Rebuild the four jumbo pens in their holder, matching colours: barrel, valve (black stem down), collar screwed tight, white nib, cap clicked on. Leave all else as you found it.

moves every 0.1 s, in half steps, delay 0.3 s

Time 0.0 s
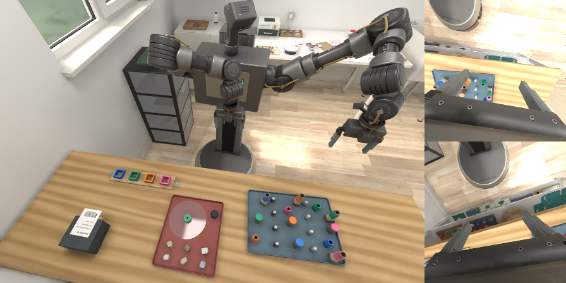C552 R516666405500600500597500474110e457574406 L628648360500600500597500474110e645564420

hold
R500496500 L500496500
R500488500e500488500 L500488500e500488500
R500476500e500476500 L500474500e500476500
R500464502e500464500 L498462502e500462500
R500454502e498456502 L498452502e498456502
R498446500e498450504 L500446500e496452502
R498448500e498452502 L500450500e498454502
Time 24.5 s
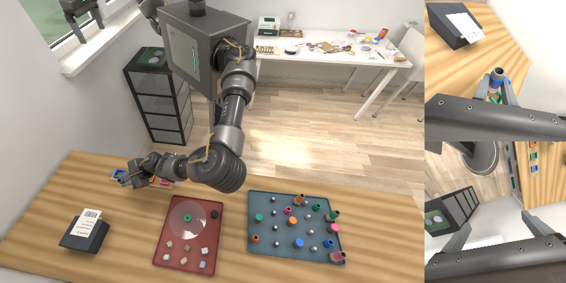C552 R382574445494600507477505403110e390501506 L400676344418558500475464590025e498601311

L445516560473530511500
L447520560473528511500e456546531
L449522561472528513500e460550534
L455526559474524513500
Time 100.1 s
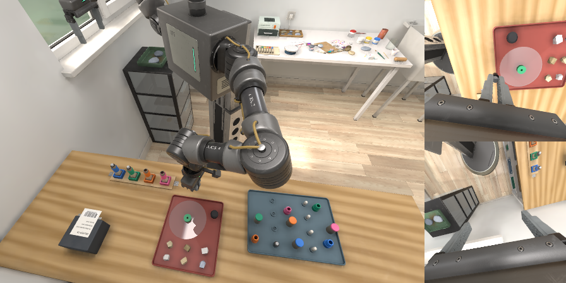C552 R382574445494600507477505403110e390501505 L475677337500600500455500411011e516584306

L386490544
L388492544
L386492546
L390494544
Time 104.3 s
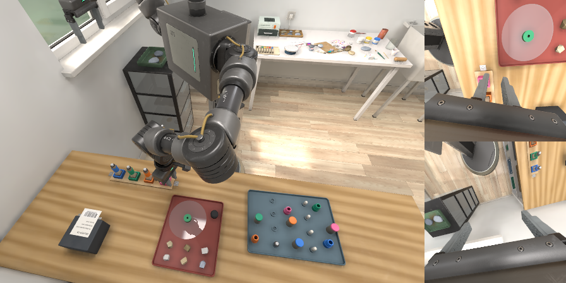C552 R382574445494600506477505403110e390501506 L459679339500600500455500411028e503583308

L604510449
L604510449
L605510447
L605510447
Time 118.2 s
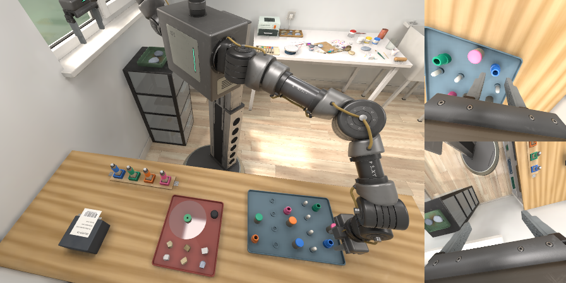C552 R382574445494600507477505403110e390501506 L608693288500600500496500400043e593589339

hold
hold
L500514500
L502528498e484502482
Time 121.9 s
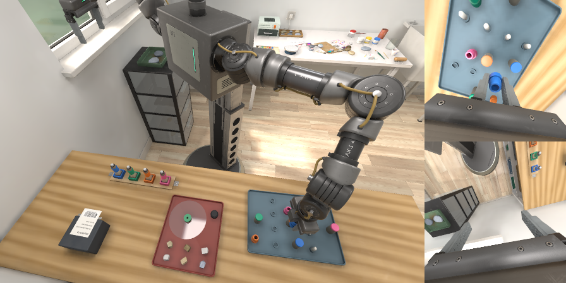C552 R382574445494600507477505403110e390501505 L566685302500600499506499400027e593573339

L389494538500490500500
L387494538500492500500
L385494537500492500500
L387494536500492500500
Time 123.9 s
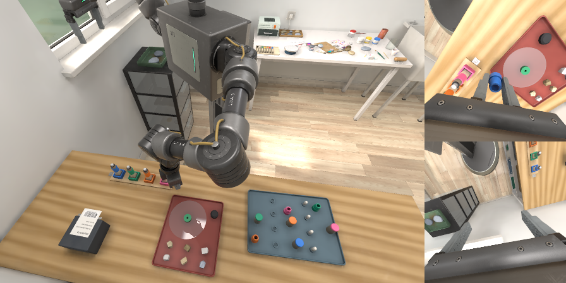C552 R382574445494600507477505403110e390501505 L454678341501600500535500406027e498585309

L387494536500492500500
L387494536500492502500
L387492536500492502500
L389492538500492502500e404488564
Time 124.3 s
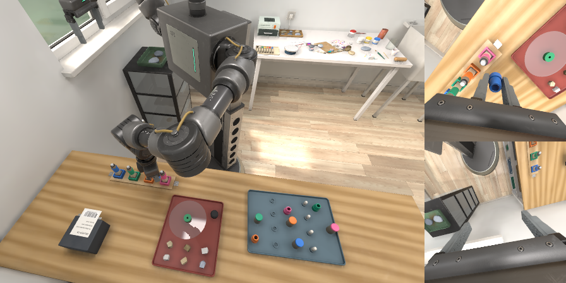C552 R382574445494600507477505403110e390501505 L431677349501600500540500408027e477585317

L389494538500492500500e403478574
L387492538500492500500e406480582
L387492538500492502500e414490587
Re500496500 L389492536500492502500e421500594
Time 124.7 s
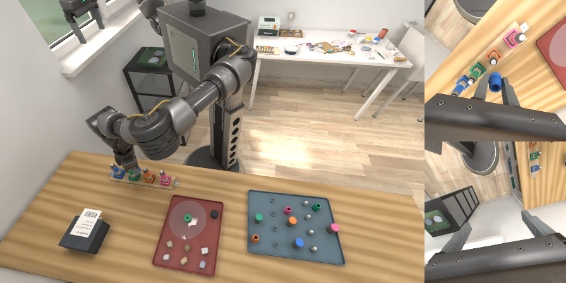C552 R382574445494600507477505403110e390501505 L409676356500600500545500411027e458583330

L402502531500494502500e429508593
L421510525498494500500
L446512514
L473522509
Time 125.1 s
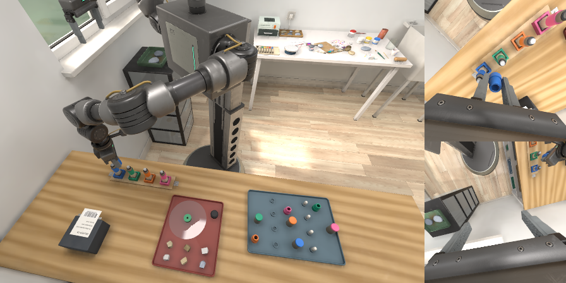C552 R382575445494600507477505403110e390501505 L388675364501600501550500413027e442583349

L492520501500500502500
L498512500
hold
hold
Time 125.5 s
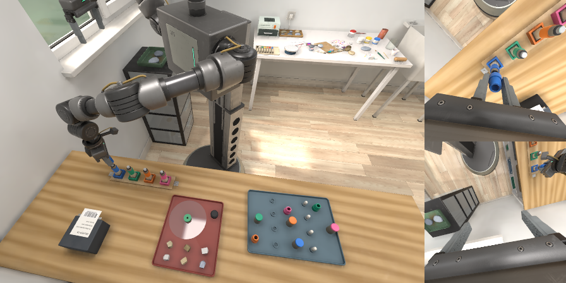C552 R382574446494600506477505403110e390501506 L380678367500600500551499414027e436587359

L500500500
hold
hold
L500512500
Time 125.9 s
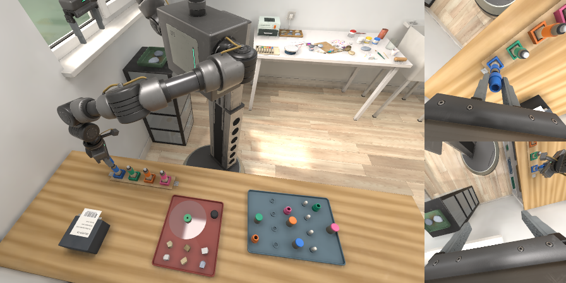C552 R382574445494600507477505403110e390501506 L380679366500600500551500414027e437587359

L500524500
L500532500
L500530500
L500522500
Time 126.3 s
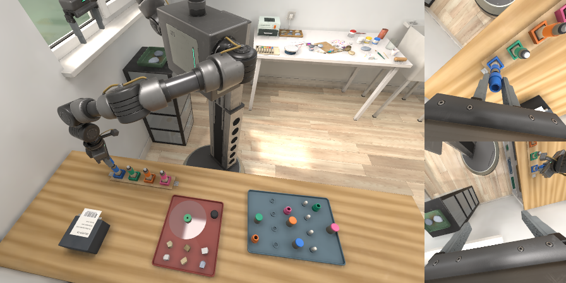C552 R382574445494600507477505403110e390501506 L380681366500600500551500414027e436589360

L500512500
L500504498
hold
hold
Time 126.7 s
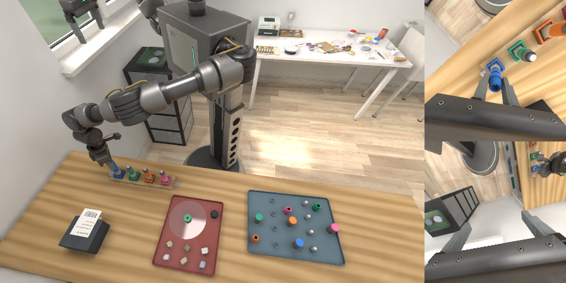C552 R382574445494600507477505403110e390501506 L380686366500600500551500414027e436592361

hold
L500502500500546500500
L500504500500590500500
L500504500500616500500
L500504500500618500500
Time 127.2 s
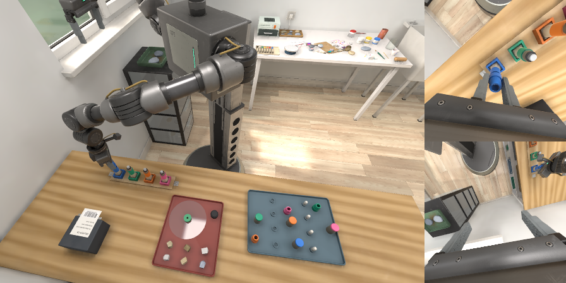C552 R382574445494600506477505403110e390501506 L380686366500600500550500413027e436592361

L500504500500620500500e496488504
L500504500500620500500e498498502
L500504500500620500500e502506500
L500504498500620500500
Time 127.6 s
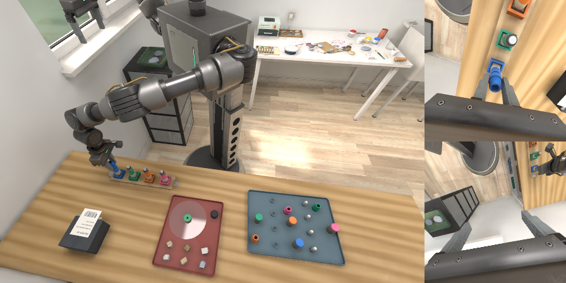C552 R382574445494600506477505403110e390501506 L380686366500600500475500403027e435588362

L500504498500620500500e500500502
L500504500498620500500e502506502
L500504500500620502500
L500504500500620500500e502502500
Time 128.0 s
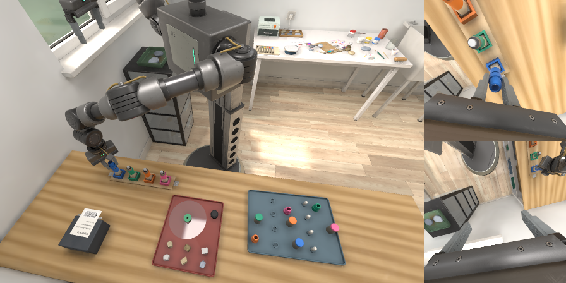C552 R382574445494600506477505403110e390501505 L380686366500600501412500452027e435588362

L498504500500618500500e502506502
L498504500500618500500e502506502
L498504500500620502500e500500496
L498504500500620502500e502502496
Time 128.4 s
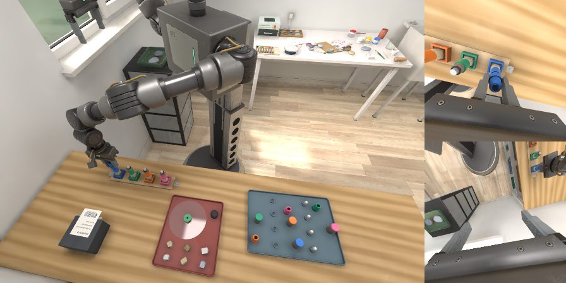C552 R382574445494600506477505403110e390501505 L380686366500600500405500531027e435588362

L498504500502618502500e500504496
L498504500502618500500e500502500
L498504500500618500500e502502500
L498504500500618500500e502504500
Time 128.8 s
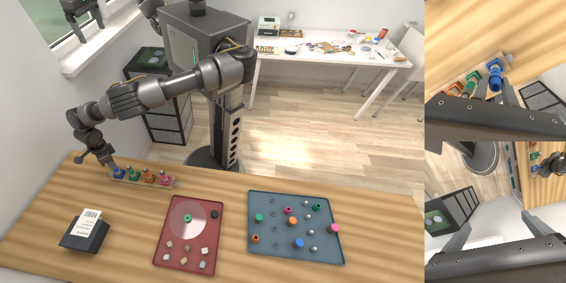C552 R382574445494600506477505403110e390501505 L380686366500600500458501591027e435588362

L498504500502618500500e504502498
L500504500502618500500e502500498
L500504500500620502500e503502494
L500504500500620502500e500502496
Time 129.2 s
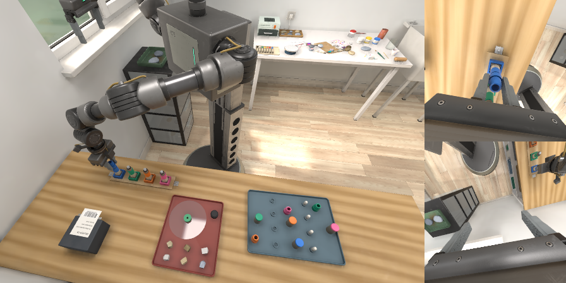C552 R382574445494600506477505403110e390501506 L380686366501600500537500593027e435588362

L498504500500618500500
L498504500500610500500
L498504502500572500500
L500504500500530500500
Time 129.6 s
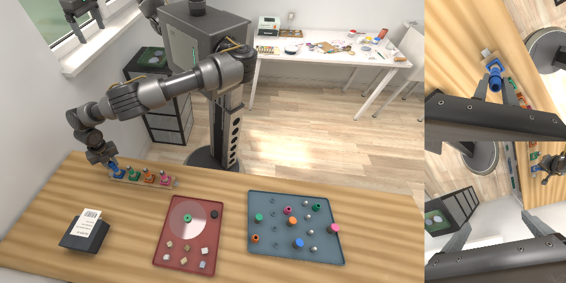C552 R382574445494600507477505403110e389500505 L380686366500600500593500536027e435587362

L500504500500506500500
hold
hold
L500504502500500500510
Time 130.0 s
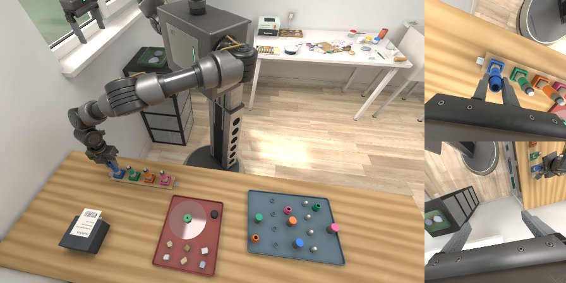C552 R382574445494600506477505403110e389500505 L380686366500600500600500495027e435585363

hold
hold
hold
hold
L500498500
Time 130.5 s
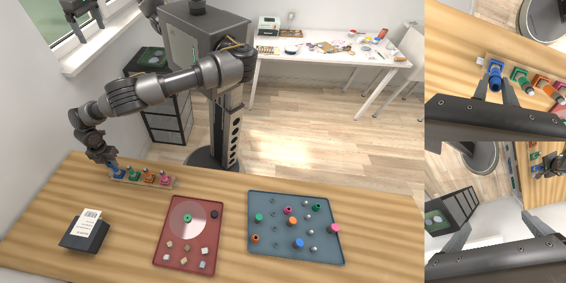C552 R382574445494600506477505403110e389500506 L380687366500600500600500494037e435586363

L500498500500476500500
L500498500500432500500
L500500500500398500500
L500500498500386500500
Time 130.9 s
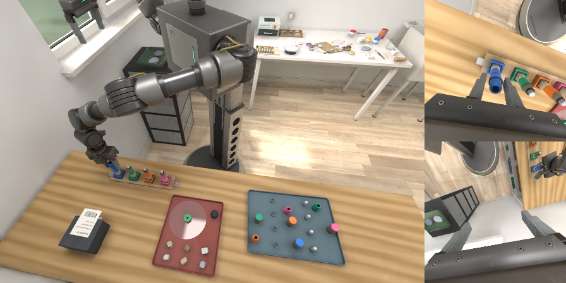C552 R382574445494600507477505403110e389500505 L380687366500600500600500495037e435586363

L500500498500384500500
L500500500500384500500
L500500500500384500500
L500500500498384500500
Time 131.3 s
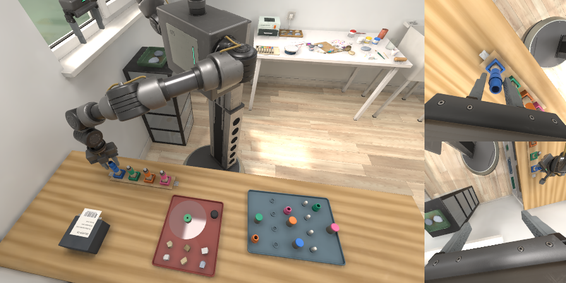C552 R382574445494600507477505403110e389500505 L380687366500600500581500559037e436591362

L502500500500382500500
L502500500500384500500e500510496
L500500498500384500500
L500500500500384500500e496498502
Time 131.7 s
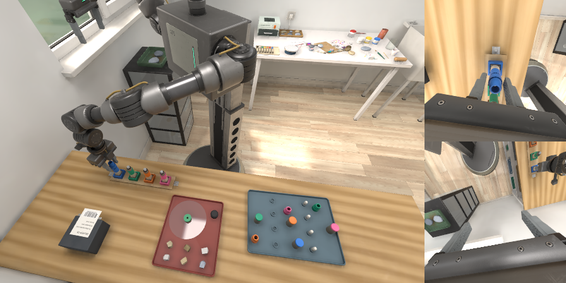C552 R382574445494600507477505403110e389500505 L380687366500600500514500599037e436595362

L500500502500382500500
L500498500500384500500e496496500
L500500500500382500500
L500500498500384500500e500498498
